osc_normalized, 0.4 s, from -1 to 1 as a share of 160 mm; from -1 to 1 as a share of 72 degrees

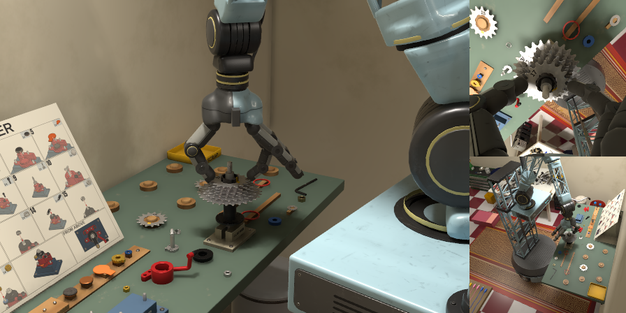R 523 -75 141, 2 0 -100, -69 -73 -2, 60, tips 0 -43 167, 30 124 157, 0 41 169, -30 124 157. Camera -206 791 618, 60 -72 -36, -77 -64 0

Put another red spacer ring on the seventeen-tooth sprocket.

[0.001, -0.011, 0.025, 0.000, 0.000, 0.000, 0.21, 0.000, 0.002, 0.006, 0.000, 0.000, 0.000, 0.000, 0.000, 0.000, 0.000, 0.000, 0.000]
